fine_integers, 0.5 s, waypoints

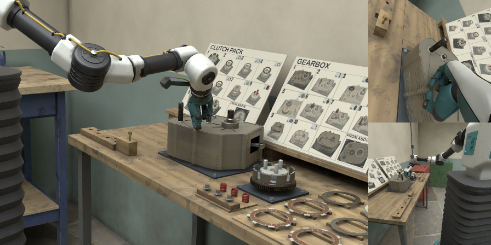R 451 -545 116, 7 -9 -99, 73 69 -1, 0, tips 17 37 105, 18 59 108, 6 44 71, -10 40 63, -21 40 57. Base. Camera -895 -1510 534, 78 59 -23, 61 -79 3
45118,-54518,11645,12014,27887,-789,0,1721,3650,10539,1822,5871,10771,632,4357,7140,-953,4040,6346,-2086,3984,5736,0,0,0

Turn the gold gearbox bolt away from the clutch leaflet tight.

44779,-54425,11617,22286,21766,-561,0,1949,5090,9721,2143,4241,9851,634,4364,6655,-948,4027,5879,-2107,4077,5355,-9,-2,-2
